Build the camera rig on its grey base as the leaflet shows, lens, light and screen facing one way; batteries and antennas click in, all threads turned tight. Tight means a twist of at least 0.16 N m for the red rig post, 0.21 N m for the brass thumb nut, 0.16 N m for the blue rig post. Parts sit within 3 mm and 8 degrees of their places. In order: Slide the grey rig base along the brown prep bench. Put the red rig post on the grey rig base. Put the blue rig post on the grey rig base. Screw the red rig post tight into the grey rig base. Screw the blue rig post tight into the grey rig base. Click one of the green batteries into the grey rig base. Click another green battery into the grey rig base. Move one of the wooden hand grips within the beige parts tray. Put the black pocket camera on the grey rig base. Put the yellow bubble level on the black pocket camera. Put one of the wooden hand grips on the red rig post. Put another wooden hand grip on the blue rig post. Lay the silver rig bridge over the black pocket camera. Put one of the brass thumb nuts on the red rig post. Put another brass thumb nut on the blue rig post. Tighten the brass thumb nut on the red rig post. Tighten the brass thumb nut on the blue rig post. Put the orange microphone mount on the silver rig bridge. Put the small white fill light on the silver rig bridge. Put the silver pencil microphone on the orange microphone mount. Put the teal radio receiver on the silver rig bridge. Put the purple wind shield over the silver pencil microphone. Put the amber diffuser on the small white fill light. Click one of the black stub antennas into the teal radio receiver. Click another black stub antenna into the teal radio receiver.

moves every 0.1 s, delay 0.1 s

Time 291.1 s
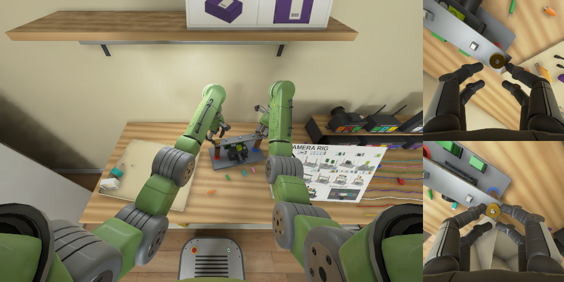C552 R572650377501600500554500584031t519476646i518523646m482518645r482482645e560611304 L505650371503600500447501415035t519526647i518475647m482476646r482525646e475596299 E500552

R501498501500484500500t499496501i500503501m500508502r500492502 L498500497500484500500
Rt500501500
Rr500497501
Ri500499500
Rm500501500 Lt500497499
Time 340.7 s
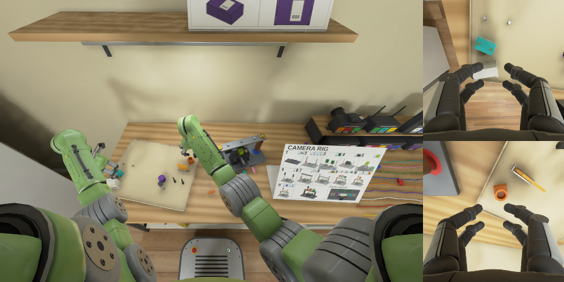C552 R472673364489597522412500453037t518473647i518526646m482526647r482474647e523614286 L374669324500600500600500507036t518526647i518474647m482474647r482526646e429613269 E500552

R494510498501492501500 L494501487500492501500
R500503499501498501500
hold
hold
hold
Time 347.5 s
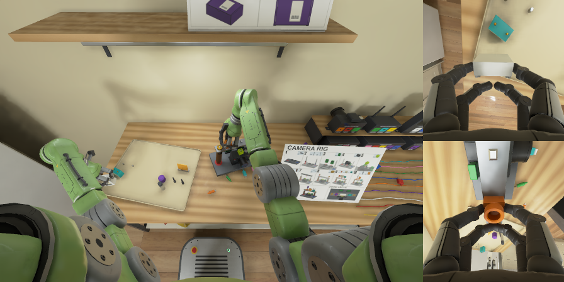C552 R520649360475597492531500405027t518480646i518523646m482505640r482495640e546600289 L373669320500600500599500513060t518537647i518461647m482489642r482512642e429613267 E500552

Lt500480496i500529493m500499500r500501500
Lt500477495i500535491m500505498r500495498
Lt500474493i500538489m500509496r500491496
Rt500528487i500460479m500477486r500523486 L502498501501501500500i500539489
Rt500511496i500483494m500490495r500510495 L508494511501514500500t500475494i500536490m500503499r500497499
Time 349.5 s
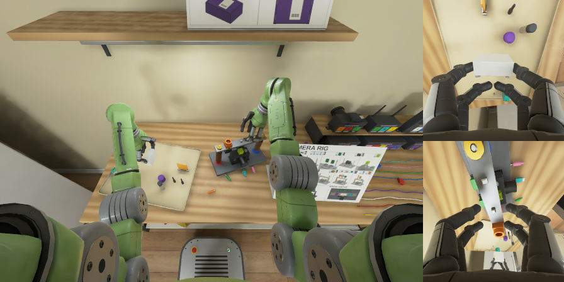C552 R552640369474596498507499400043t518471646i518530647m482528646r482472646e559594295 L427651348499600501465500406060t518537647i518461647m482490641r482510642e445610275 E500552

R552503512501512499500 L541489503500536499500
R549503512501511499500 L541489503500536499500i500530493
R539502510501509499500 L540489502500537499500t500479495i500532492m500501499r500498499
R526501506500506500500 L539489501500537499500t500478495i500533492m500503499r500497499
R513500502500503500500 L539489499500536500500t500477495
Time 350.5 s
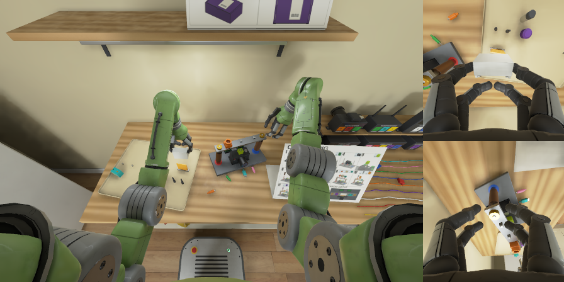C552 R577642376474597503488500401043t518471646i518530647m482529646r482471646e570593301 L472639349500600501404499527060t518537647i518461647m482490641r482510641e459606277 E500552

L534490498499536499500
L533490499499536499500t500479495i500532492m500501499r500499499
L533490500500537499500t500477495i500533492m500503499r500497499
L534490503501537499500i500534491m500504499
L534490505501537500500i500535491m500503499r500497499
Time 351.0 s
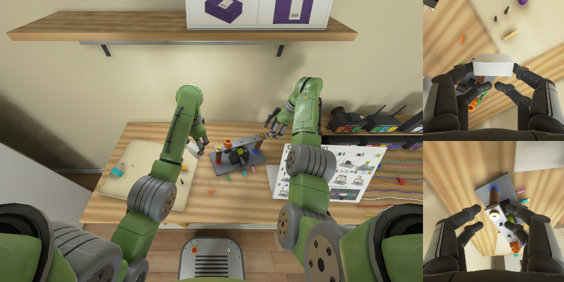C552 R577642376474597503488500401043t518471646i518530647m482529646r482471646e570593300 L490635349500600500439500579060t518537647i518461647m482491641r482509641e466600281 E500552

L534490507500536500500i500533491m500501500r500499500
L534490507500536499500t500478495i500532492m500498501r500501501e518487517
Re500499502 L534489507501537499500t500479496i500530493m500497502r500503502e518483514
L534489507501537499500t500480496i500529493m500496501r500504501
L534490507501536499500t500481496
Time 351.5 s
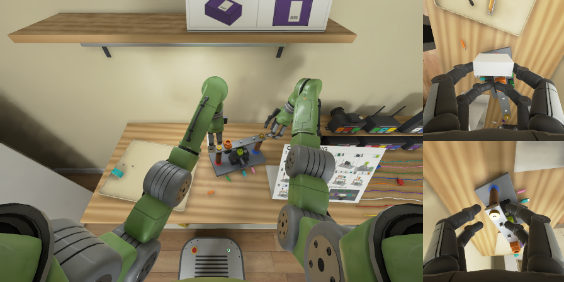C552 R577644375474597503488500401043t518471646i518530647m482529646r482471646e570594300 L511631354500600499512501599060t518537647i518461647m482489642r482511642e476594289 E500552

L534492508501536499500i500528494m500497500
R499499499 L534493508501537499500t500480496i500530493m500501500r500499500
L534496508500537499500t500476494i500536490m500505498r500495498
L534501508500537499500t500474494i500538489m500509497r500492497
L533508508501536499500i500537489m500506497r500494497
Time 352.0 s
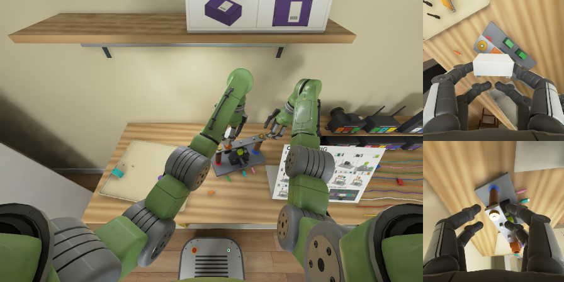C552 R577644375474597503488500401043t518471646i518530647m482529646r482471646e569594300 L529629359500600498569501573060t518537647i518461647m482492640r482508640e489592298 E500552

L532515507501536499500t500476495i500535491m500501500r500499500
L527516505501530499500t500479495i500532492m500497501r500503501
L520513504501522499500t500481496i500529493m500495502r500505502
L510508502502513499500t500482496i500528494m500494502r500506502
hold
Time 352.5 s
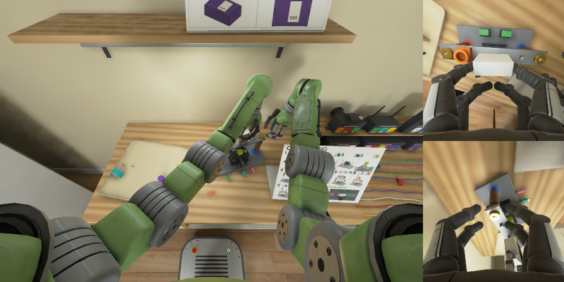C552 R576644375474597503488500401043t518471646i518530647m482529646r482471646e569594300 L542636362499600499595501531060t518537647i518461647m482489641r482511641e498595303 E500552

Lt500480496i500530493m500499500r500501500
Lt500476494i500535490m500506497r500494497
Lt500474493i500539488m500509496r500490496
hold
R499499499 L498499498i500537489m500503499r500497499
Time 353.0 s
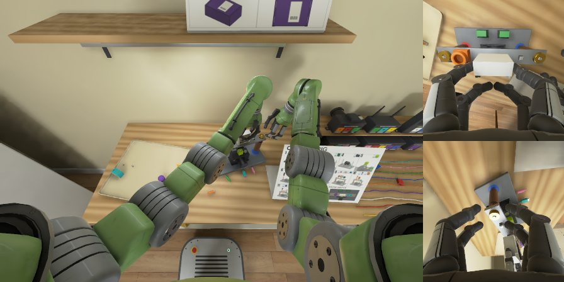C552 R577644375474597503488500401043t518471646i518530647m482529646r482471646e569594300 L542637362500600500595500531060t518537647i518461647m482493639r482506639e498596303 E500552

R498499499 L497499498t500477495i500534491m500499501r500502501
R497499498 Lt500479495i500532492m500497502r500504502
Lt500480496i500530493m500496502r500505502
Lt500481496i500529493m500496502r500504502
Lm500497501r500503501
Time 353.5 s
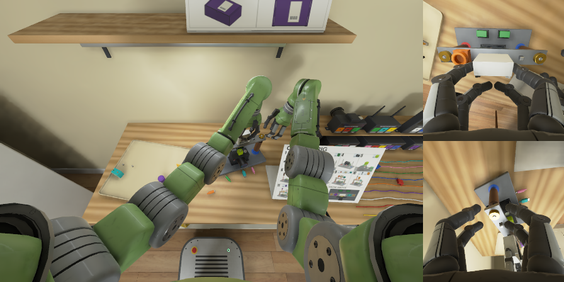C552 R576644375474597503488500401043t518471646i518530647m482529646r482471646e569594300 L542637362500600500595500531060t518537647i518461647m482489642r482511642e498596303 E500552

L498500498r500501500
L497502498499500500500t500479496i500531493m500501500r500499500
L497503498t500478495i500533492m500503499r500497499
L497504498t500477495i500534491m500504498r500496498
L498504498i500533492r500497499
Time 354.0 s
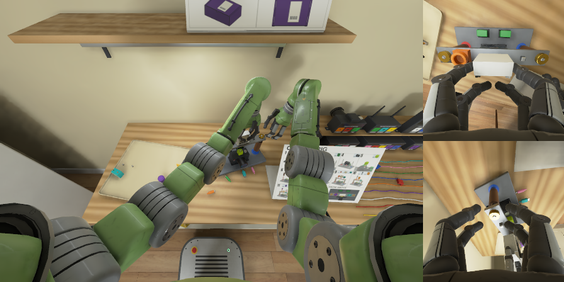C552 R576644375474597503488500401043t518471646i518530647m482529646r482471646e569594300 L541639362500600499595501531060t518537647i518461647m482491641r482510641e497597303 E500552

L498504498t500479495i500532492m500500499r500499500
L498504498i500530493m500498501r500502501
L498505498t500480496m500496502r500503501
L499505498i500529493r500503501
L499504498
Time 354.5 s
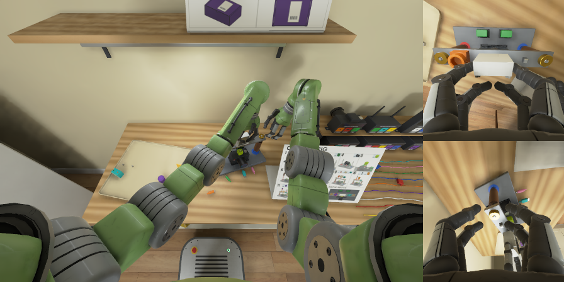C552 R576644375474597503488500401043t518471646i518530647m482529646r482471646e569594300 L541642362500600499595501531060t518537647i518461647m482489642r482511641e497599302 E500552

L498502498i500530493m500501500
Lt500479495i500532492m500502499r500499499
hold
Lt500478495m500502499r500498499
hold
Rt500504500i500495500m500496500r500504500 Lt500489498i500517498
L498500498t500501500i500501500m500499500r500501500
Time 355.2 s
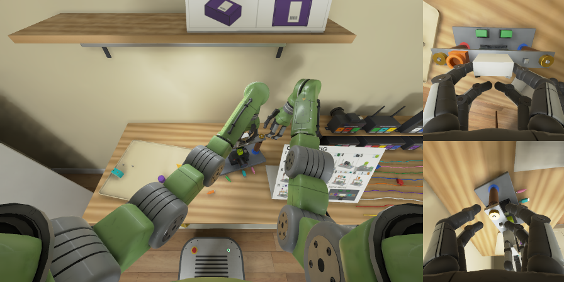C552 R576644376474597503488500401039t518473646i518528647m482527646r482473646e569594300 L541642362500600499595500531061t518538647i518461647m482491641r482509641e497600303 E500552

Rt500504500i500495500m500496500r500504500 Li500499500m500498500r500502500
Rt500504500i500496500m500496500r500504500 Lt500501500i500498500m500497501r500503501
Rt500504499i500494498m500494499r500506499 Lt500501500i500498500m500497501r500504501
Rt500515495i500478492m500479493r500521493 Lt500502500i500498500m500496501r500504501
R491493494503501496500t500501500i500497500m500498500r500502500 Lt500508500i500492500m500483503r500517503
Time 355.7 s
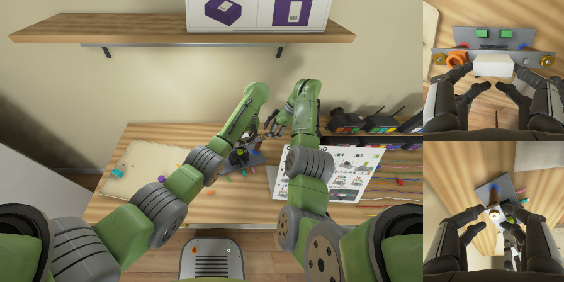C552 R576644375474597503488500401022t518480645i518518645m482519645r482482645e569594300 L541643362500600499595501531066t518540647i518458647m482488642r482513641e497600302 E500552

R478481484509501489500t500510497i500485495m500486495r500515495 Lt500511500i500490500m500472505r500528505
R470474478512501485500t500493503i500511504m500510504r500490504 L490488499500497500500t500508500i500493500m500472504r500527504
R469474477512502485500 L475471500501492500500t500502500i500498500r500519502
R474479482510502488500 L459470503501487500500t500497499i500502499m500490500
R482485488507501491500e487513486 L446485507500483500500t500495499i500504499r500504500
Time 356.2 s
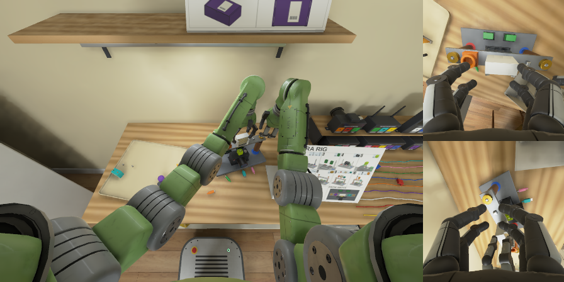C552 R564633367497597523487522403026t518479646i518520646m482520646r482480646e556602283 L532634364500600500591500542082t518549647i518451647m482457646r482543646e492597303 E500552

R489491493503500495500e493511496 L441505509499481500500t500497500i500504500r500502500
R495497498501500498500 L443522509499482500500
L446532508500483500500m500499500
L448535507500483501500
L449535505500483501500
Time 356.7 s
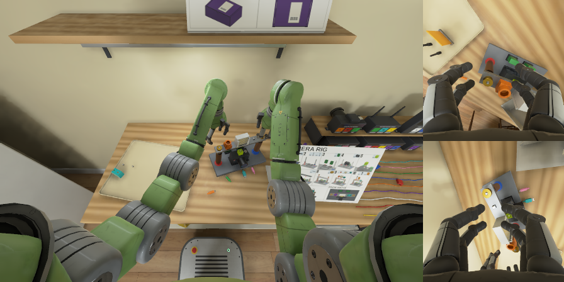C552 R562631366502596526488526404028t518478647i518522646m482522647r482478647e555605280 L499648369501600499569500572075t518546647i518455647m482455646r482544646e475609300 E500552

L448535505500483500500
L449535506501483500500
L450534506501484501500
L457529505500487501500
R500500499 L469521504500490500500
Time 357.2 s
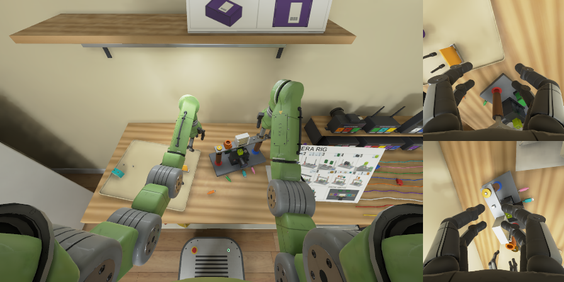C552 R562631366502597526488526404028t518478647i518522646m482522647r482478647e555605280 L475665372501600499547500588075t518546647i518455647m482455646r482544646e462620299 E500552

L482512502501494500500
L493504499
hold
hold
L500499499
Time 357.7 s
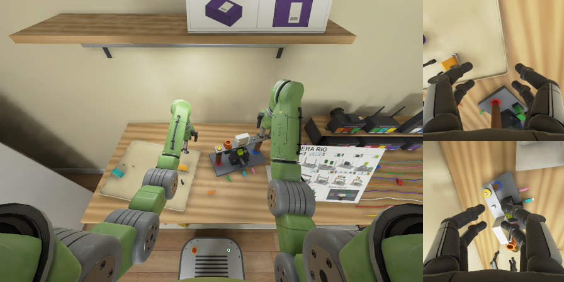C552 R562631366502596526488526404028t518478647i518522646m482522647r482478647e555605280 L470668373501600500542500591075t518546647i518455647m482455646r482544646e460622298 E500552

hold
hold
L500499500
hold
hold
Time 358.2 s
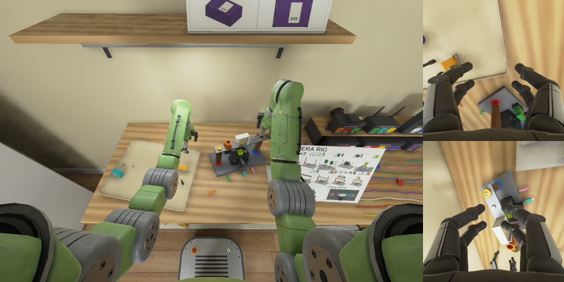C552 R562631366502597526488526404028t518478647i518522646m482522647r482478647e555605280 L470668373501600500543500590075t518546647i518455647m482455646r482544646e460622298 E500552

hold
B499502500
L500499499 B497509500
B493518500
B489528499
R494497497500500499500 B485536499
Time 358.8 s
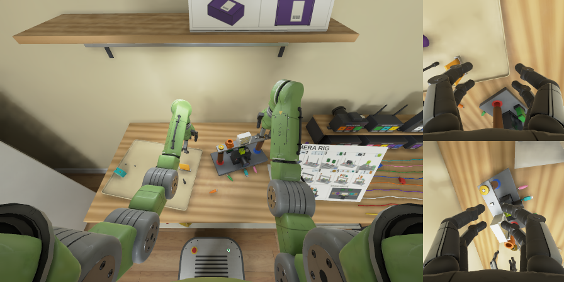C552 R561631365502597526488526404028t518478647i518522646m482522647r482478647e552605279 L469668373500600500543500590075t518546647i518455647m482455646r482544646e458622297 E500552

B483544500
B480550500
R499499499 B478555499
B477559499
B476561499
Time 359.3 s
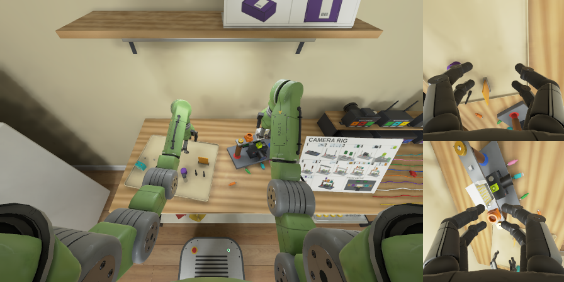C552 R562631366502597526488526404028t518478647i518522646m482522647r482478647e558605282 L470668373501600500543500590075t518546647i518455647m482455646r482544646e463622299 E500552

B476562499
B476561499
B477559499
B478555499
B480551499
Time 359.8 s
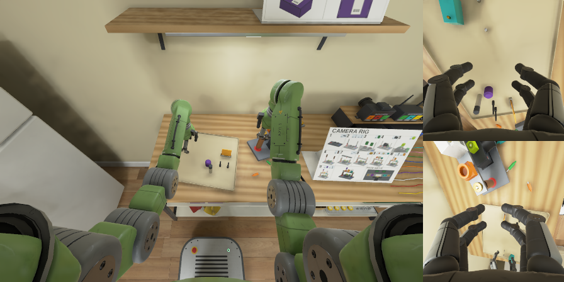C552 R562631366503597526488526404028t518478647i518522646m482522647r482478647e556605281 L471668374501600500543499590075t518546647i518455647m482455646r482544646e461622299 E500552

B482545499
B485537500
B489528500
B493519500
B496510500
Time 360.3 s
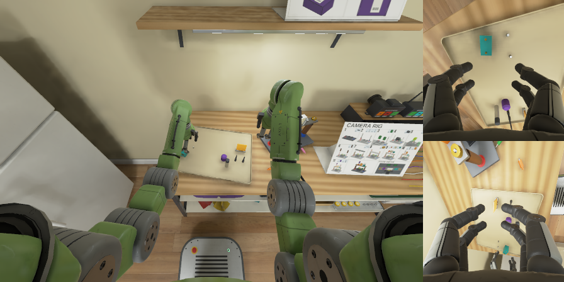C552 R563630366503597526488526404028t518478647i518522646m482522647r482478647e557605282 L472668374501600500543499590075t518546647i518455647m482455646r482544646e462622299 E500552

hold
hold
hold
hold
hold
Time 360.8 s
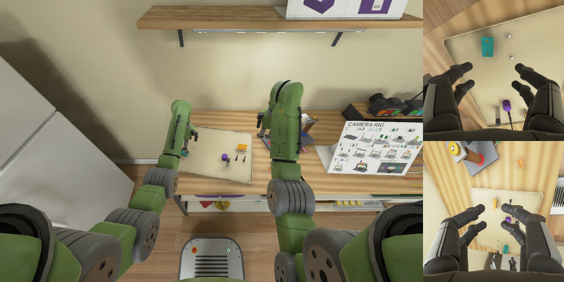C552 R562631366502597526488526404028t518478647i518522646m482522647r482478647e554605280 L470668373501600500543500590075t518546647i518455647m482455646r482544646e459622298 E500552

hold
hold
hold
hold
R483516493497492500500 L487508500t500497500i500503500m500503500r500497500
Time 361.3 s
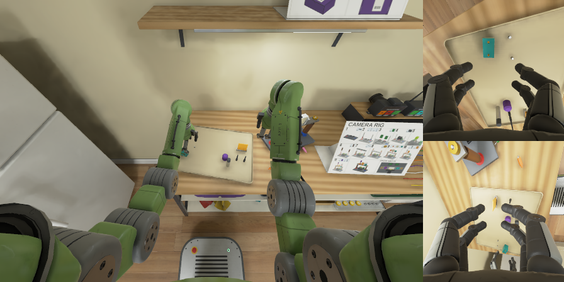C552 R562631366502597526488526404028t518478647i518522646m482522647r482478647e555605281 L471668373501600500543500590075t518546647i518455647m482455646r482544646e460622298 E500552

R464532487493483500500 L474517502500499501500t500492500i500508500m500509500r500491500
R456539485492480499500 L474516501t500488500i500512500m500512500r500488500
R456539486492480499500 L481511501t500488500i500512500m500512500r500488500
R458538486492481499500 L491506500t500488500i500512500m500512500r500488500
R460538486493481499500 L498501499t500496499i500507499m500506499r500494499
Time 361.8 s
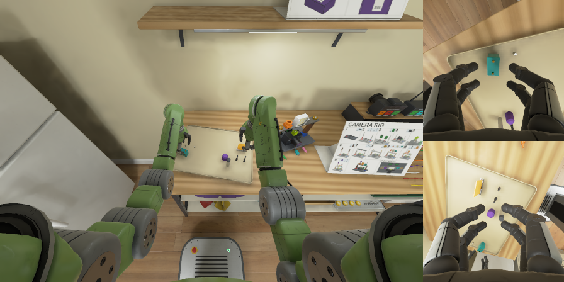C552 R538653358498599510526510404028t518478647i518522646m482522647r482478647e549611277 L461675375500600500542500591044t518530647i518469647m482470646r482530646e457624298 E500552

R461537485493481498500 Lt500484496i500523494m500523494r500478494
R463534486494482498500 Lt500497500i500503500m500503500r500498500
R471526490495486498500 Lt500489498i500514497m500514497r500487497
R480517493497491499500 Lt500505502i500492503m500492503r500508503
R490508496499496500500
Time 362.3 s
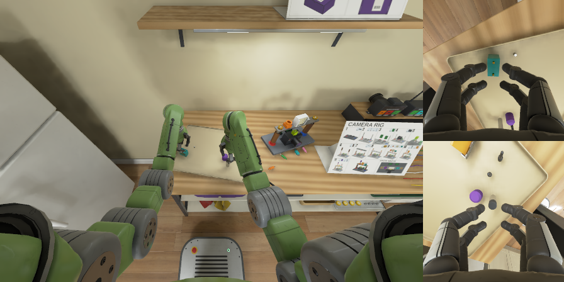C552 R522668352500600500550500414028t518478647i518522646m482522647r482478647e542615278 L460675374500600500542500591026t518522646i518480645m482480645r482520645e456624298 E500552

hold
hold
Li500499500
hold
hold
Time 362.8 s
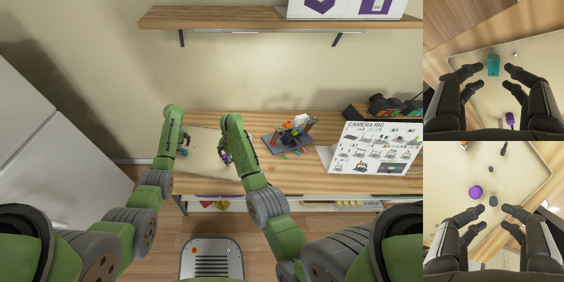C552 R522668352500600500550500414028t518478647i518522646m482522647r482478647e542615278 L460675375500600500542500591036t518526647i518474647m482474647r482526646e456624298 E500552

R500510499 L500512499
R500521499 L500525499
R501524499500499500500 L501526498
R501522499 L501519499
R501519499 L500510499
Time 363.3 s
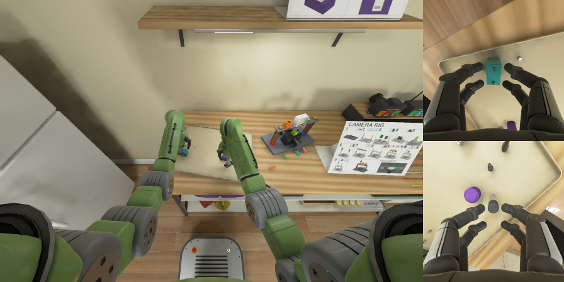C552 R522679352500600499551499414028t518478647i518522646m482522647r482478647e542620278 L460686374500600499542501591036t518526647i518474647m482474647r482526646e456626297 E500552

R501514499 L500502498
R501507498
hold
L500499499
hold
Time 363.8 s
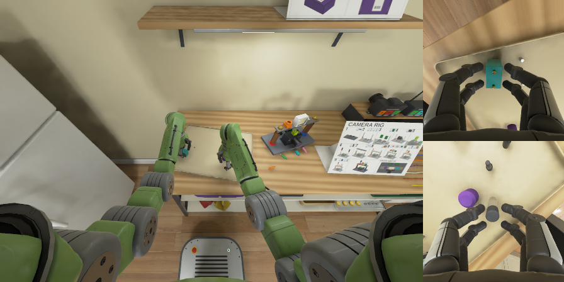C552 R523682352500600500551500414028t518478647i518522646m482522647r482478647e543621277 L460686374500600500542500591036t518526647i518474647m482474647r482526646e456627297 E500552

Rt500503500i500498500m500497500r500503500 Lt500497500i500503500m500503500r500498500
R500500500t500508500i500492500m500491500r500509500 L500500499t500495500i500506500m500505500r500495500
Rt500505500i500497500m500497500r500503500 L500500500t500495500
Rt500509497i500486496m500486495r500514495 L500500500t500495500i500506500m500505500r500495500
Rt500520490i500470485m500471485r500529485 Lt500496500m500505500r500495500
Rt500531482i500457472m500458472r500542472 Lt500494498i500510497m500509498r500492498
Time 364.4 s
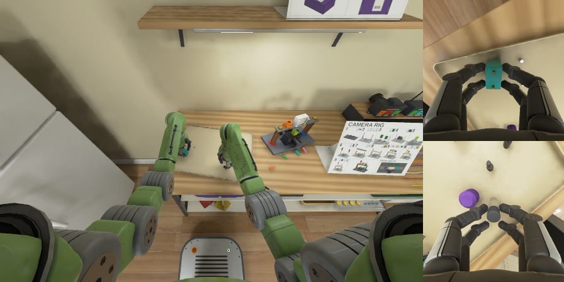C552 R523682352500600500551500414016t518484646i518516646m482512645r482488645e542621277 L460687375500600500542500591026t518521647i518479647m482479647r482521647e456626297 E500552

Rt500531481i500457470 L501495499t500481492i500528487m500526488r500474489
Rt500531482i500457471m500467477r500533477 L502475500t500471484i500541475m500539476r500461477
R500495499m500468477 L505454503t500473486i500538478m500536479r500463479
R499474498500501500500r500532477 L513447510t500475487i500536480m500534481r500465481
R498452496500502500500 L521449516t500474487i500538479m500536480r500464480
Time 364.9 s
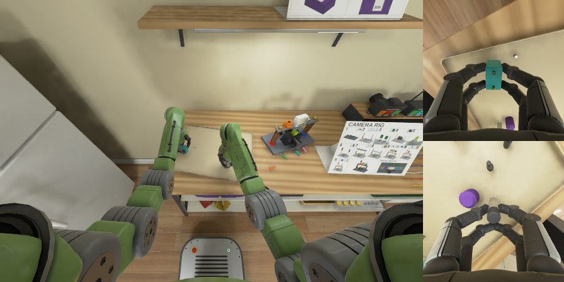C552 R522678352500600500550500414013t518486645i518515645m482505642r482496642e543620277 L463671377500600500542500591021t519519646i518481646m482482646r482519646e458621300 E500552

R495443492500505500500 L523452519t500473486i500539477m500537479r500463479
R491443487500509500500 L523457518t500472486i500540476m500538478r500461478
R487445484500512500500 L517467514
R486449483499512500500 L512476509
R489461485499510500500 L505488503
